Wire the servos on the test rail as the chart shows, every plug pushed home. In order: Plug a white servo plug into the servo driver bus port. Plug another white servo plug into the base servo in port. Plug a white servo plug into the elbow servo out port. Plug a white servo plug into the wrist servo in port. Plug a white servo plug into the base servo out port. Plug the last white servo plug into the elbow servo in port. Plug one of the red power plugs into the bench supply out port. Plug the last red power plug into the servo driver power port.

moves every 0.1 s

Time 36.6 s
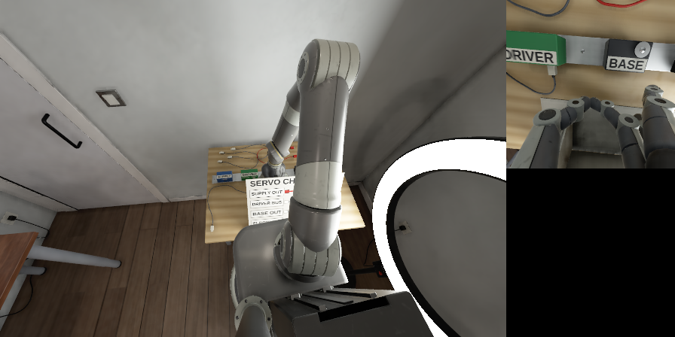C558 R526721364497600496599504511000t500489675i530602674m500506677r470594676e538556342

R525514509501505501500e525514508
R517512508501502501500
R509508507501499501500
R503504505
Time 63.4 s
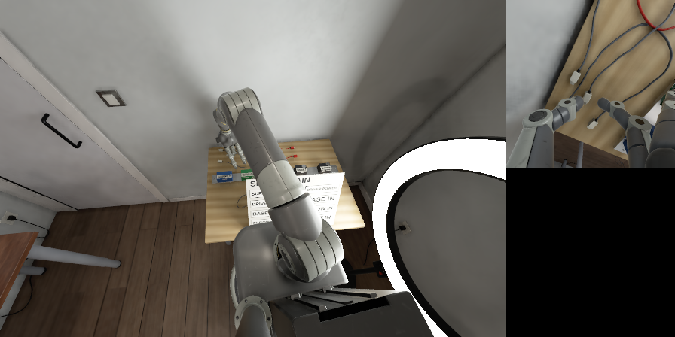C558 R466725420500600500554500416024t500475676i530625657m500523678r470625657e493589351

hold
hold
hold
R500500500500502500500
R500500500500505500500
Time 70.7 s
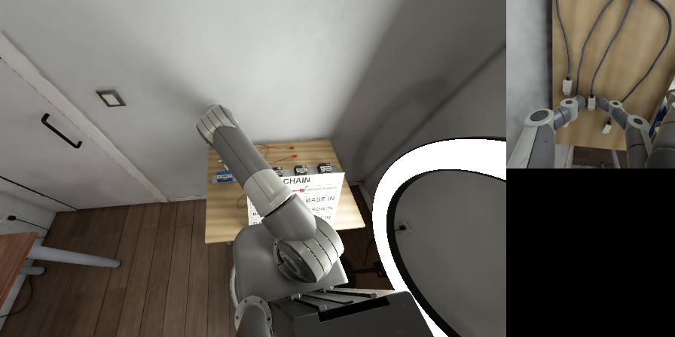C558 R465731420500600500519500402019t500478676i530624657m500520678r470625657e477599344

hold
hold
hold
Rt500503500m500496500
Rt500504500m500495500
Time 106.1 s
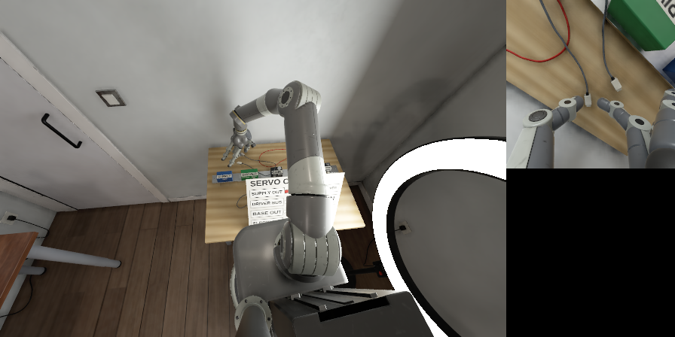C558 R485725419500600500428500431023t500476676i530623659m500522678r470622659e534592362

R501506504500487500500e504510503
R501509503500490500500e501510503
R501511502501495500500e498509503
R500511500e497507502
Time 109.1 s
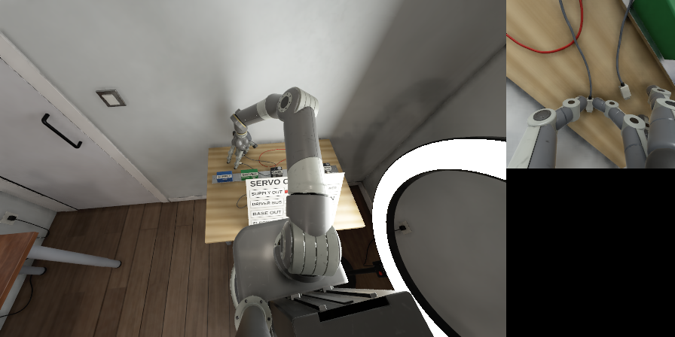C558 R485731420500600500437500422008t500482676i530602673m500513677r470598675e535598363

R500500499t500519492m500474487r500497501
R500497499t500520491i500496502m500473486r500497501
R500493500i500497501
R500489500i500497501m500472486
hold
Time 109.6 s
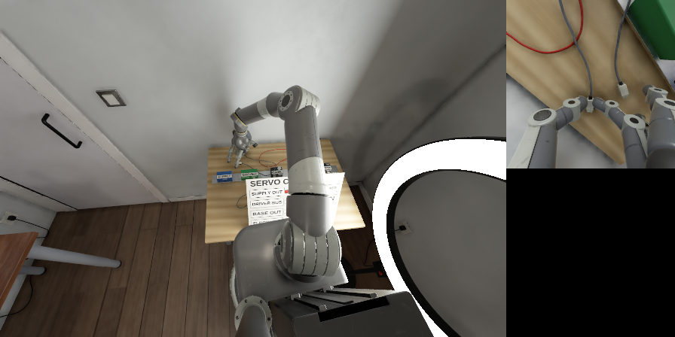C558 R485728420500600500437500422007t500483675i530597675m500513677r470595676e535595363

R500498500i500497501
R500500500
hold
R500499499
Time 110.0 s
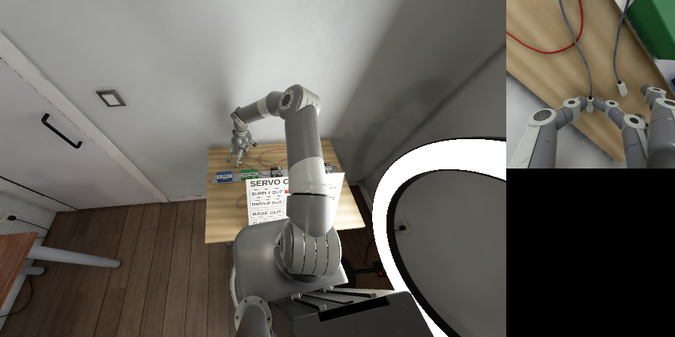C558 R485728420500600500437500422007t500483675i530594676m500513677r470595676e535595363

R501496499
R502491499
R505483496500501500500
R509477492500502499500
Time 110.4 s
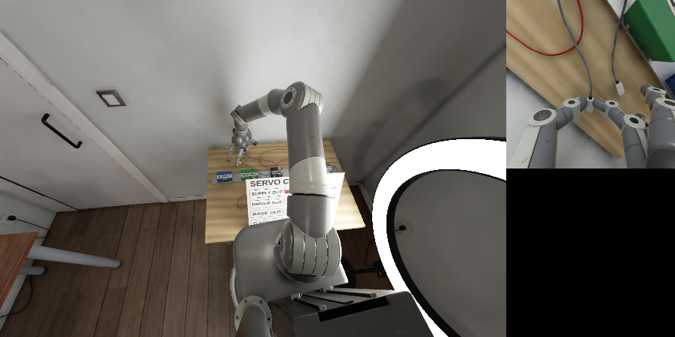C558 R486723419500600500436500423007t500483675i530594676m500513677r470595676e537591361

R516474485500504499500
R521474479499506499500
R525478475499508499500
R527483472499510498500
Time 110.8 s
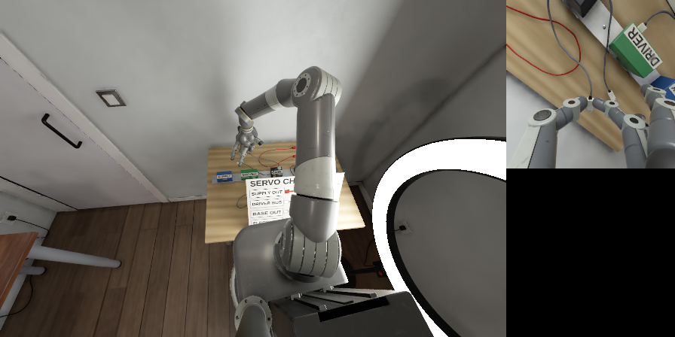C558 R495712410501600500430501429007t500483675i530594676m500513677r470595676e543577356

R529488470499511498500
R529491470499512498500
R530494469498512498500e514480485
R530497469498512498500e514483486
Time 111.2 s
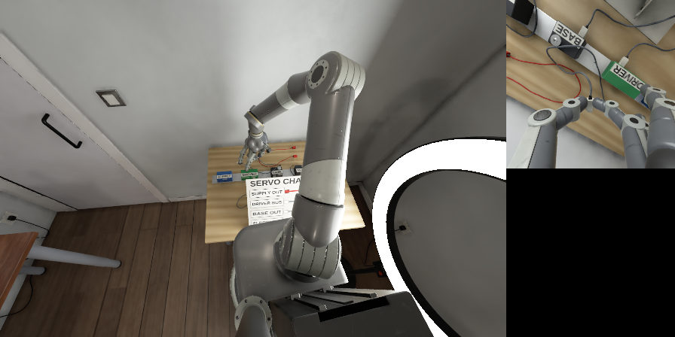C558 R508708397504600499418503443007t500483675i530594676m500513677r470595676e549565348

R531499470498513498500
R532501471498513498500
R531504472498513498500
R532507473498513498500
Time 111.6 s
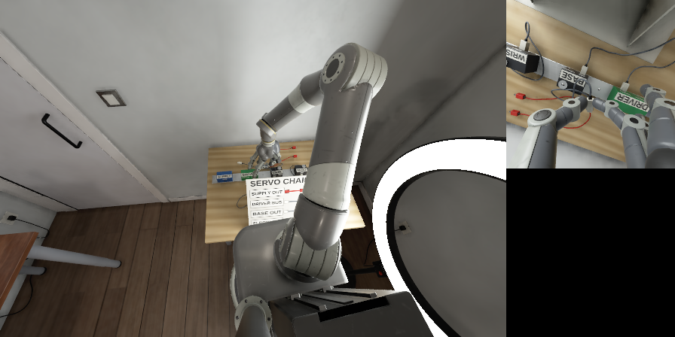C558 R521708385506600497409504458007t500483675i530594676m500513677r470595676e554559342

R532510474498513498500
R532514476498512498500
R527518481499509498500
R521521487499507498500
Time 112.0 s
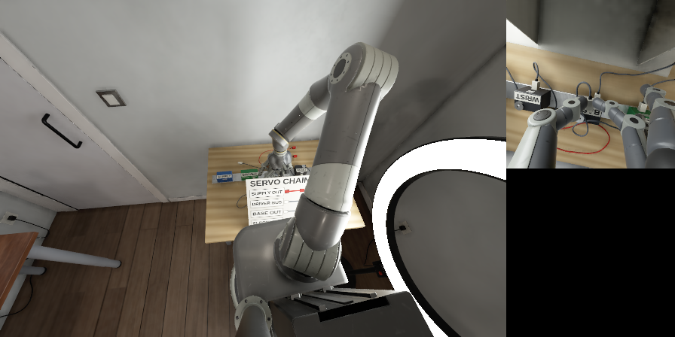C558 R535714374508599493403506476007t500483675i530594676m500513677r470595676e557558341

R513522492499505499500
R506521498
R501517501500501500500
R499511502
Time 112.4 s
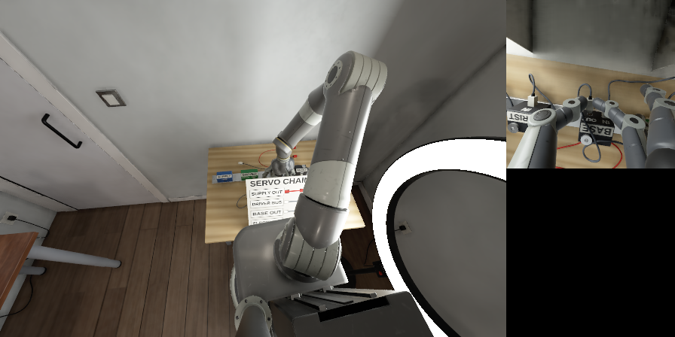C558 R540724371508599491402506482007t500483675i530594676m500513677r470595676e557565346

hold
R500501500
hold
hold
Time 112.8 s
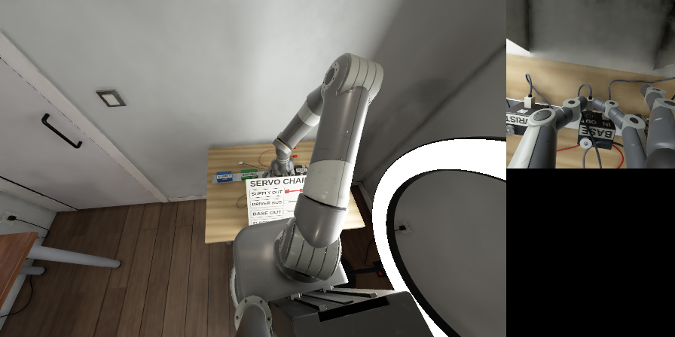C558 R540725372508599492402506482007t500483675i530594676m500513677r470595676e556566347

hold
R500500502
R499500503500500501500
R499500504
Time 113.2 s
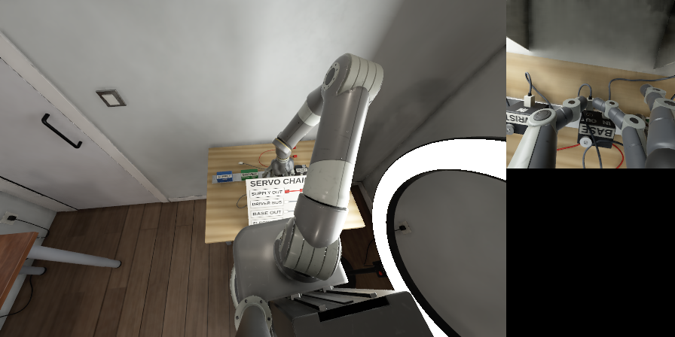C558 R540725373507599492402506482007t500483675i530594676m500513677r470595676e557566347

R500500503
R500500502
hold
hold
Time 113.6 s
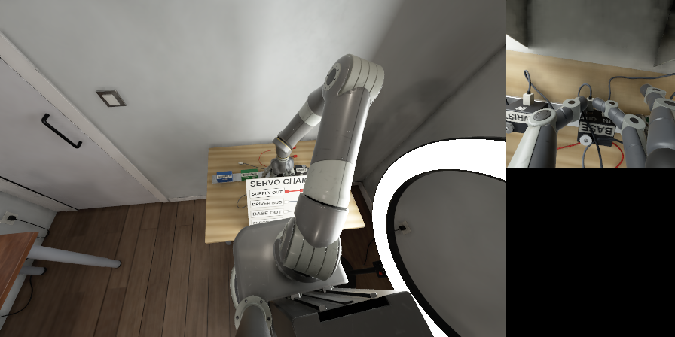C558 R539726373507599492402506482007t500483675i530594676m500513677r470595676e557566347

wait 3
R500501501
R500501502500500498500
R499500503500500496500
R499500503500500500500
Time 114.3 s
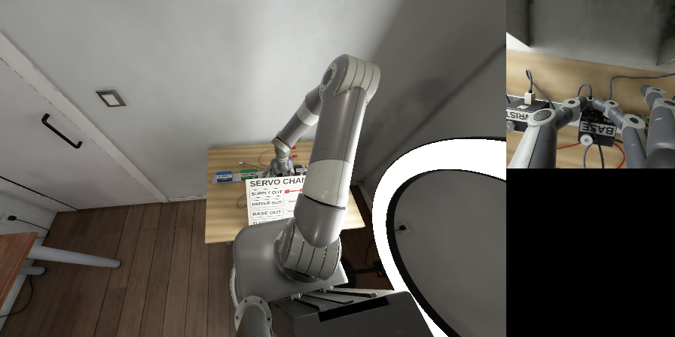C558 R539726374510599492402508482007t500483675i530594676m500513677r470595676e555566348

R500500503500501506500
hold
R501501502500500502500
hold
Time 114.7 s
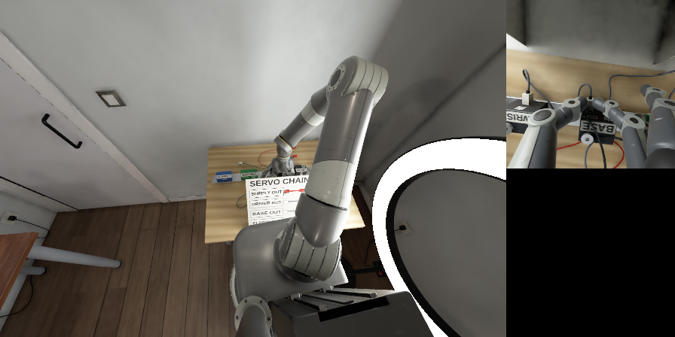C558 R539726375505599491402503483007t500483675i530594676m500513677r470595676e560567347

hold
R500500502
hold
hold
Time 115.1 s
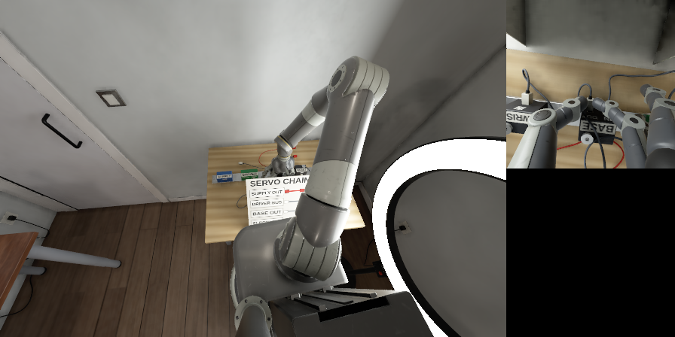C558 R540726375505599491402503483007t500483675i530594676m500513677r470595676e560567347

R499501504502500496500
R497501505503501493500
R497500506504501494500
R498501506504501497500
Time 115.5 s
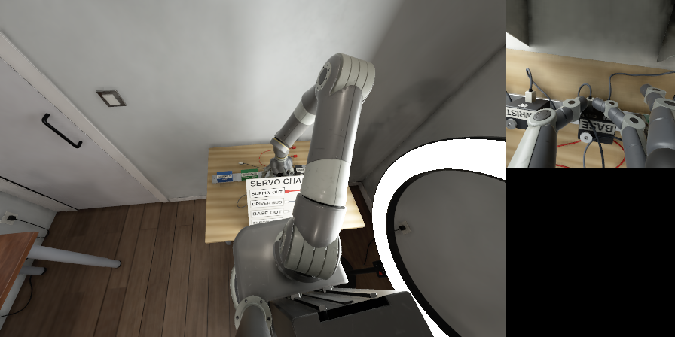C558 R540726375511599494402510484007t500483675i530594676m500513677r470595676e552566348

R499501506502501501500
R500501507501501504500
R500501507502501502500
R499501508503501499500
